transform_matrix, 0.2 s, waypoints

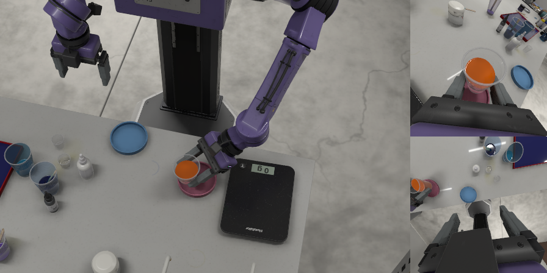R 533 -80 300, 0 0 -100, 0 -100 0, 94. L 608 184 72, 41 -67 -62, -74 -64 19, 53. Camera 1302 386 1359, -53 -12 -84, -23 97 1
right matrix: 1.000 0.000 -0.001 0.533 0.000 -1.000 0.000 -0.080 -0.001 0.000 -1.000 0.300; gripper: 0.094
left matrix: 0.525 -0.744 0.414 0.608 -0.380 -0.640 -0.668 0.184 0.762 0.194 -0.618 0.072; gripper: 0.053

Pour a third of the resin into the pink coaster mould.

right matrix: 1.000 0.000 0.000 0.533 0.000 -1.000 0.000 -0.080 0.000 0.000 -1.000 0.300
left matrix: 0.600 -0.720 0.349 0.558 -0.355 -0.631 -0.690 0.187 0.717 0.290 -0.634 0.066; gripper: 0.051
